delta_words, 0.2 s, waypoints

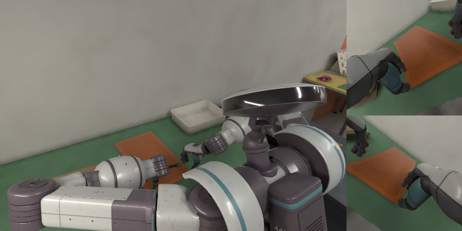R 111 877 914, -9 100 5, -64 -9 76, 43, tips 21 26 153, 30 90 155, 6 90 155. L -91 884 790, -2 100 3, 52 4 -85, 43, tips 21 -26 153, 30 -90 155, 5 -90 155. Base. Camera 962, 1 53 85, 100 -3 0

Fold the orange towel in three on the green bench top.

R left 6 down 8 near 7 tipnear 2 cw 7 tipright 4 open 1t500500500i500500500m500501500 L right 5 down 5 near 3 tipnear 1 ccw 1 tipright 1 open 1t500500500i500500500m500500500 B500500500
